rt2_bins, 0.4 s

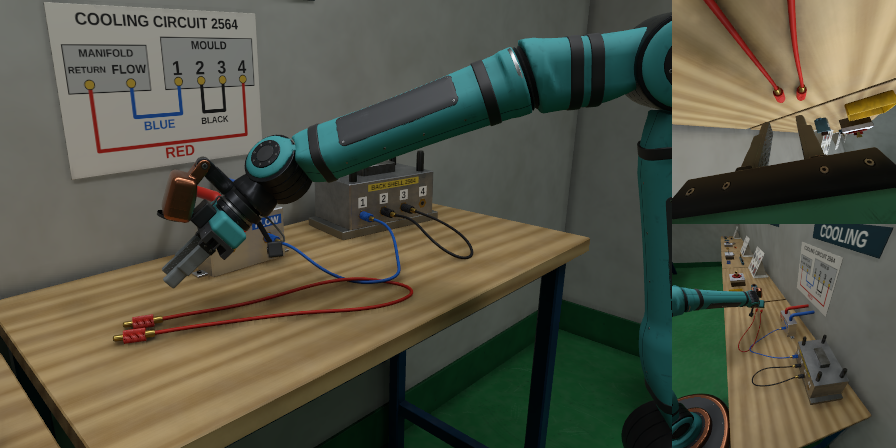R 787 275 83, 54 54 -64, -70 71 0, 34. Camera 239 853 383, 41 -86 -29, -90 -43 -2

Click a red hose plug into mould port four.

0 144 143 93 129 127 126 177
